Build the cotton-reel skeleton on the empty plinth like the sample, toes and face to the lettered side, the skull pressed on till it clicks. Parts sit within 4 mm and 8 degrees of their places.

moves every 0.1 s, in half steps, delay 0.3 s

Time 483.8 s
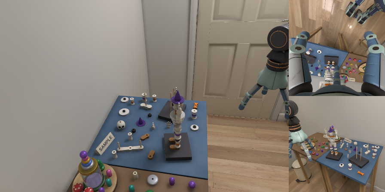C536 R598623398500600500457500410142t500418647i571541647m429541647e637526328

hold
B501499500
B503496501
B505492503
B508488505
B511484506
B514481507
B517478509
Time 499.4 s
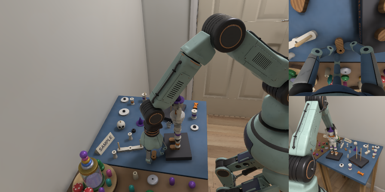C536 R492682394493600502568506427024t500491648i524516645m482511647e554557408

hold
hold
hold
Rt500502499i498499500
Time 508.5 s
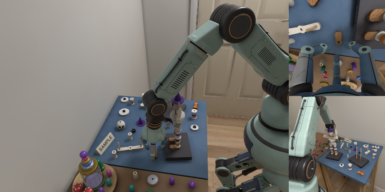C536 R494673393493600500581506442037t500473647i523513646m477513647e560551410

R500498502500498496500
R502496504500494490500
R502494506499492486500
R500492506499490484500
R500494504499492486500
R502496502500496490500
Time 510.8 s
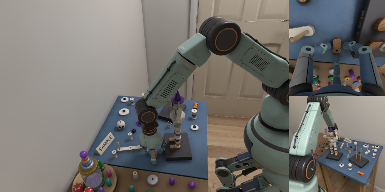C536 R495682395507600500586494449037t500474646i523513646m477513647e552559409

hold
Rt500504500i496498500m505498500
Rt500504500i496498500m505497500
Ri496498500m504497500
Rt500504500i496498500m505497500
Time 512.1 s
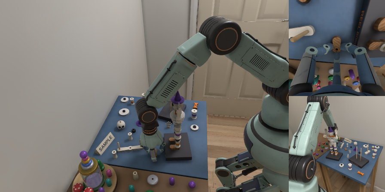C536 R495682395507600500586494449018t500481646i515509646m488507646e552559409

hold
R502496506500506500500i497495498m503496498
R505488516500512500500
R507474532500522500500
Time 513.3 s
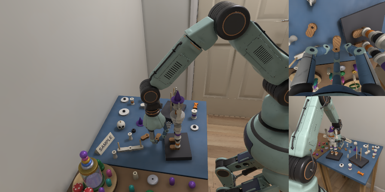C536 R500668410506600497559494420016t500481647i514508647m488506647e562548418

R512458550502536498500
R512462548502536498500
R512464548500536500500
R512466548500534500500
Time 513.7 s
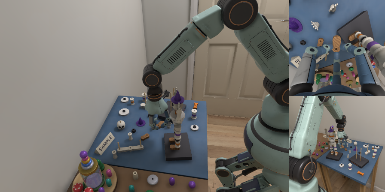C536 R502659421505600495535494407017t500481647i514508647m488506647e569543423

R514468549500536498500
R512470550500536498500
R512474550500536500500
R512476548500536500500
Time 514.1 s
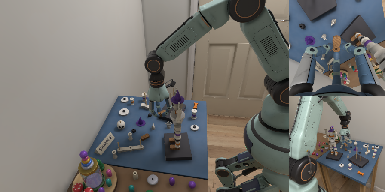C536 R505651431504600494509494401017t500481647i515508647m488506647e575539426

R512478550502536500500
R512480550502536500500
R514482549500536500500
R514486547500536498500
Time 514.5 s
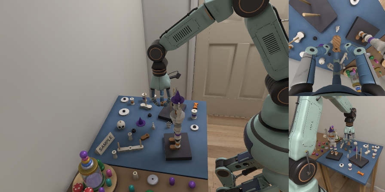C536 R508645442502600493481493402017t500481647i515508647m488506647e579537429

R512486550500536498500
R510486550500534500500
R512486550500536500500t500506497i495495497m502499499
R512488548502536500500
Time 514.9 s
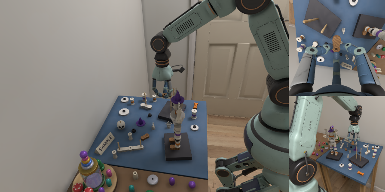C536 R511642453501600493455494411017t500481647i515508647m488505647e582536431

R512488548502536500500
R512488548500534500500
R512490544500532500500
R509502536500526500500
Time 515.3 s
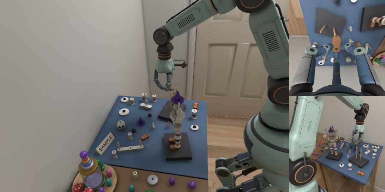C536 R514639464498600493432494427017t500481646i515508647m488506647e584536434

R507516526502518500500
R503524514502510498500
R500526504
R500516500500500500500
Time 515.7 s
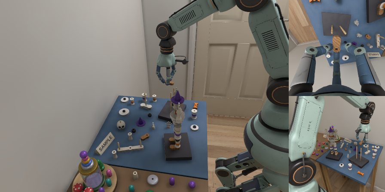C536 R516638472497600493418493443017t500481646i515508647m488506647e584536436

hold
R502500500
hold
hold
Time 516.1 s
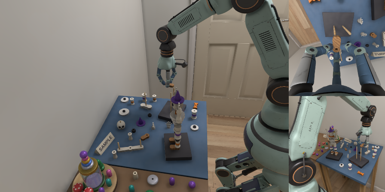C536 R516642473497600494416494446017t500481646i515508647m488506647e583537437

hold
hold
R512500496500500498500
R524502489502500494500
R531504487502500490500
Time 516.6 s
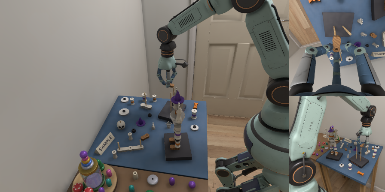C536 R516642473497600494416494446017t500481646i515508647m488506647e583537437

R531506487502498490500
R520510491
R508514496i494494496m503500499
R502516498500500498500
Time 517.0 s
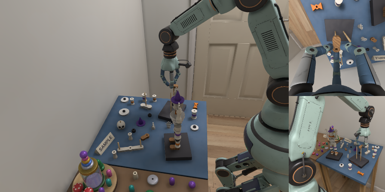C536 R523643471503600495416500445017t500481646i515508647m488506647e585536435

R500520500
R498532500
R500548500
R500556500
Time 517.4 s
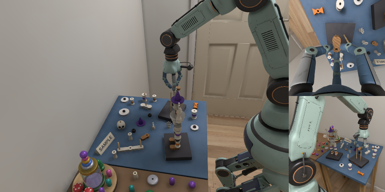C536 R524646470504600495417501445017t500481646i515508647m488506647e583536436

R500558500
R500556500
R500554500
R500544500
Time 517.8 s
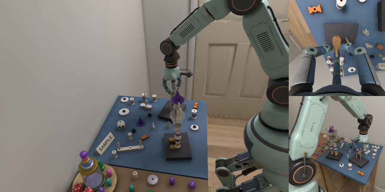C536 R524658470504600495417501445017t500481646i515508647m488506647e578540439

R500534500
R500522502
R500512502
R500504500
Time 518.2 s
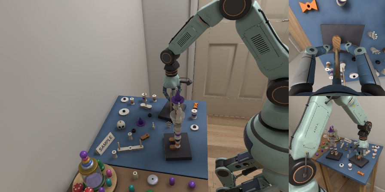C536 R524668470504600495417501445017t500481646i515508647m488506647e573544441

hold
hold
Rt500504499i495496497m502499499
Rt500501500i498499500m501500500
Rt500499500i501501500m499501500
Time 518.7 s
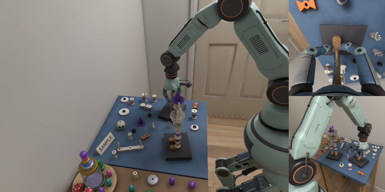C536 R524669470504600495417501445017t500481646i515508647m488506647e573544442

Rt500497500i503501500m497502500
Rt500495500i504502500m495503500
Rt500492500i507504500m490506500
Rt500496500i505503500m492505500
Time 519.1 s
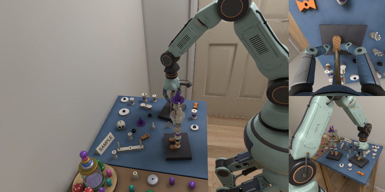C536 R524669470504600495417501445020t500480647i517509647m487507647e573544442

Rt500499500
hold
hold
hold
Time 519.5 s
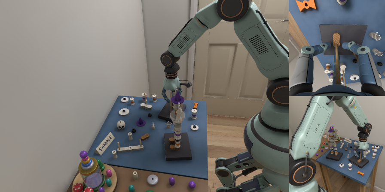C536 R524669470504600495417501445035t500474647i522512647m479512647e573544442

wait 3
R500482500
R500460500
R500432500
R500410500
R498400498500502500500
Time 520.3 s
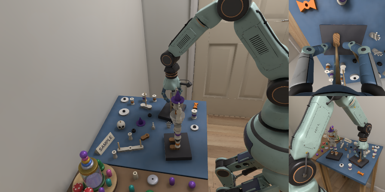C536 R524667470504600495417501445035t500475647i523513647m478513647e575542441

R498408494500506500500t500498500i501501500m498501500
R492434488500516500500
R485460483500524498500m499501500
R479484477500530498500
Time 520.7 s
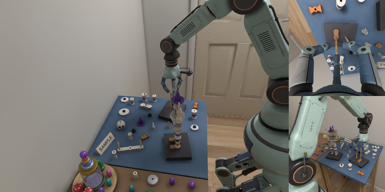C536 R523647470504600495416501446035t500475647i523513647m478513647e584536435

R479498473500536500500
R479504473500538500500
R477504473500538500500
R477504471502536500500
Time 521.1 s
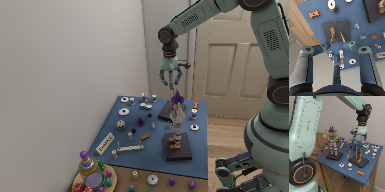C536 R520640466503600495407501463038t500473647i523513647m477514647e585535433

R479504471502536500500
R479504471500538500500
R477504473500538500500
R477506473500536500500
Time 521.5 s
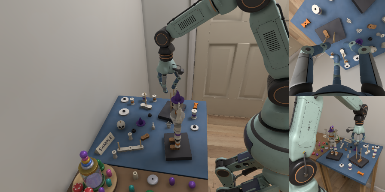C536 R515641460502600496400502491038t500473647i524513647m477514647e583536432

R477510471500536500500
R479512473500538500500
R479514473502538500500
R479516471502536500500
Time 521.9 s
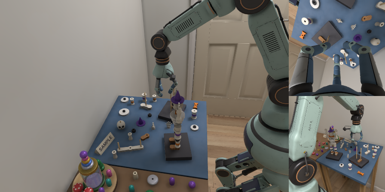C536 R510642454501600496402502519038t500473647i524513647m477514647e580537431

R479518471500536500500
R477520473500536500500
R477522473500536500500
R479526473500538500500
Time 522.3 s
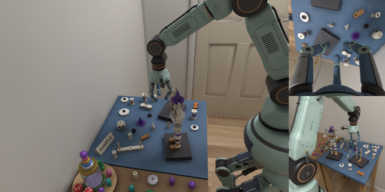C536 R505645448501600497411502546038t500473647i524513647m477514647e577539430

R479528471502538500500
R479530471502536500500
R477532471500536500500
R477534473500538500500
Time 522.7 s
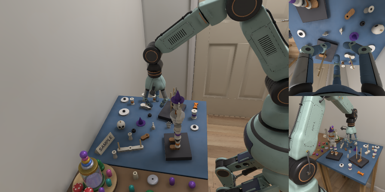C536 R500650442500600497428502569038t500473647i524513647m477514647e572542428

R479534473502538500500
R479534471502536500500
R477532471500536502500
R477534473500538502500
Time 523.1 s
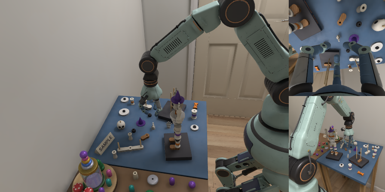C536 R495658436500600499450501586038t500473647i524513647m477514647e565546427

R479534473500536500500
R481530475502532500500
R483526479502528500500
R489518484500520500500
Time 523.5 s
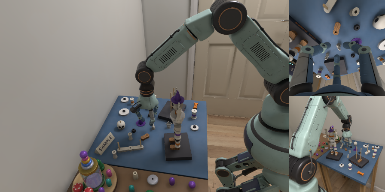C536 R490665429500600499476500597038t500473647i524513647m477514647e559551424

R494510490500512500500
R498506496500506500500
hold
R500500500
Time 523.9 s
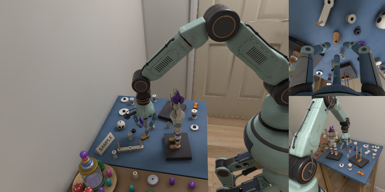C536 R487670425500600500494500600038t500473647i524513647m477514647e556555423

hold
hold
R500516500
R502532500
R502546500
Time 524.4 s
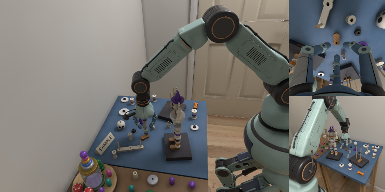C536 R487670425500600500496500600038t500473647i524513647m477514647e556555423

R502550500
R500540500
R500524500
hold
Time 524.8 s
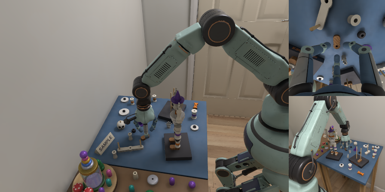C536 R487679425500600500496500600038t500473647i524513647m477514647e552559423

R500502500
hold
Rt500505500i495497500m504497500
hold
Rt500505500m504497500
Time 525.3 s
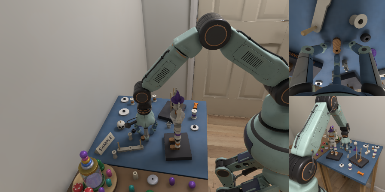C536 R487682425500600500496500600038t500473647i523513647m477514647e551561423

Rt500505500i495497500m505497500
Rt500505500i495497500
Rt500505500i495497500m505498500
Rt500501500i499500500m505497500
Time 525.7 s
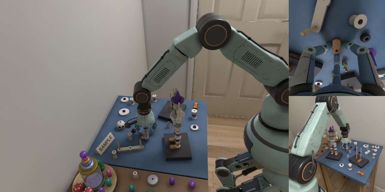C536 R487682425500600501496499600027t500479647i519511647m481511647e551561423

Rt500502499i496498499m503498499
Rt500505498i493496497m506497497
Rm503498498
Rt500506498i493495497m504498498
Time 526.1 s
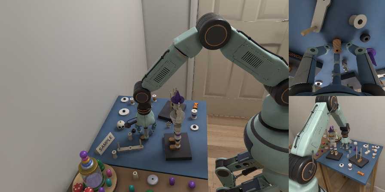C536 R487682425500600501496499600021t500481647i517510647m485509647e551561423

Rt500505498i494495497
hold
Rm502499499
hold
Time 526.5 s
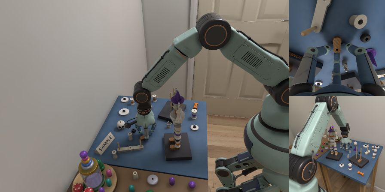C536 R487682425500600500496500600017t500483647i515510647m487507645e551561423

R500492500500498500500
R502478502
R504466506500492500500i495494497
R507460514500482500500
R511460520500472500500
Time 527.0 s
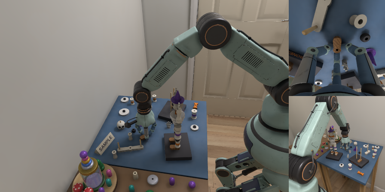C536 R487680425500600500495500600017t500483647i515510647m487507645e552559423

R513462523500466500500
R515464525500464498500
R515464523500462498500
R513462523500462500500
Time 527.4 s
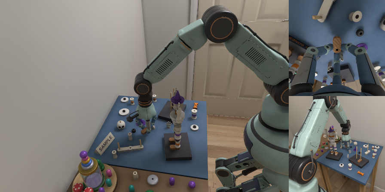C536 R489672429499600500476500597017t500483647i515510647m487507645e557554425

R515462525500464500500
R515464525500464500500
R515464525500462500500i495493497m501500500
R515466525500464498500
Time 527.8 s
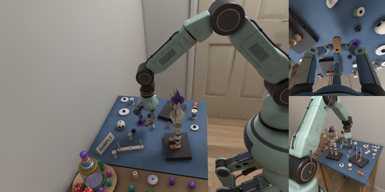C536 R493664434500600500450500586017t500483647i515510647m487507645e562549426

R515466525500464498500
R513468525500464500500
R515472523500462500500
R515474523502462500500
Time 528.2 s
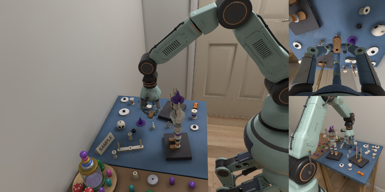C536 R496656440500600500428500569017t500483647i515509647m487508646e567545428

R515476525502464500500
R515480525500464500500
R513482523500464500500
R513484523500464498500
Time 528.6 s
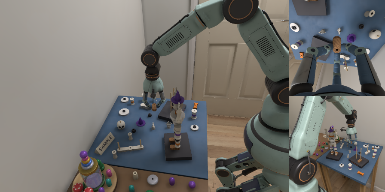C536 R499650445500600500411500546017t500483647i515509647m487508646e572542429

R515486525500462498500
R515488525500462500500
R515490523500464500500
R515492523502464500500
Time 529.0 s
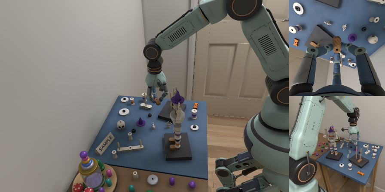C536 R503646450500600500402500519017t500483647i515509647m487508646e575540430

R515494525502462500500
R515494525500462500500
R515494525500464500500
R515494523500464500500
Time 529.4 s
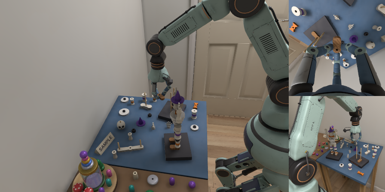C536 R506645456500600500400500491017t500483647i515509647m487508646e578539431

R515494523500464500500
R513494523500466500500
R513494521502468500500
R511496516502476500500
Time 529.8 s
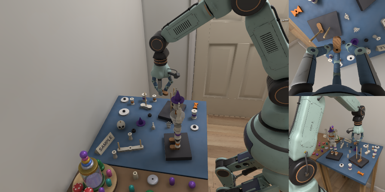C536 R509643461500600500407500464017t500483647i515509647m487508646e580538433

R506498510500484498500
R502498506500492498500
R500500504500496500500
hold
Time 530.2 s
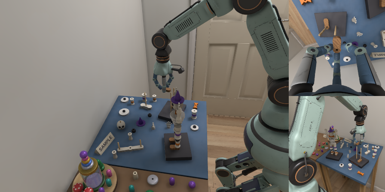C536 R512642465500600500415500447017t500483647i515509647m487508646e581537433

hold
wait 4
R512500494500502500500
R525502487500502498500
R533502483498502496500
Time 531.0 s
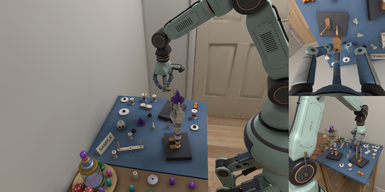C536 R512642465500600500416500445017t500483647i515509647m487508646e581537434

R533506483498504496500
R522510489
R510514496
R502516500
